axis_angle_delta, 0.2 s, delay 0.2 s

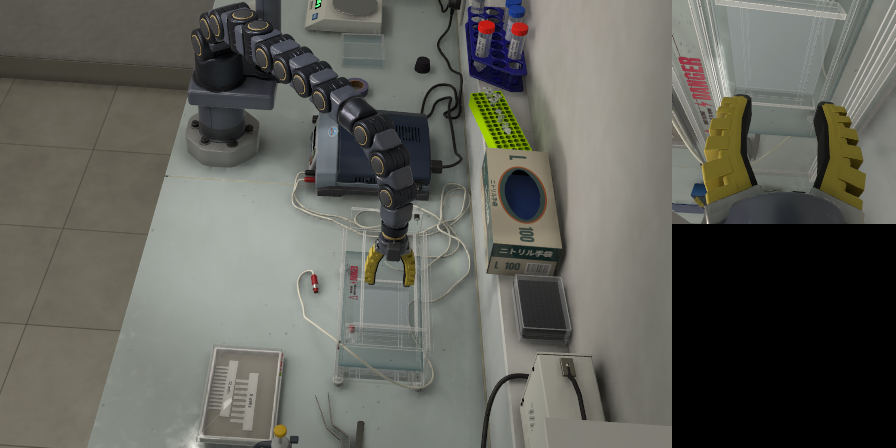R 495 367 943, 15 1 -99, -1 100 1, 47. Camera 1556 280 2105, -71 -1 -70, -5 100 4

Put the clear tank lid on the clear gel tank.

position: 0.0 -0.1 -0.1; rotation: 0.75 0.45 -0.48 0.2; gripper: 2.6
